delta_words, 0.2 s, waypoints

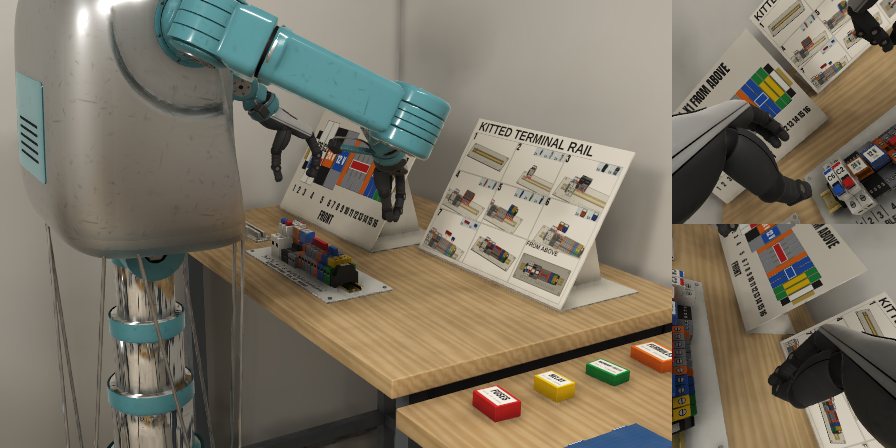R 98 455 1671, 0 100 0, 34 0 94, 0, tips 12 41 123, 22 47 125, 3 50 126. L -82 411 1824, 0 100 0, -86 0 -50, 60, tips 15 -9 124, 21 -84 125, 4 -84 125. Base. Camera 1402, 0 27 96, 100 0 0

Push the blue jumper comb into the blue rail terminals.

R right 0t501502499i500502500m500499499 L left 3 down 9 away 7 tipaway 0 close 1t500500500i500500500m500500500 B500500500
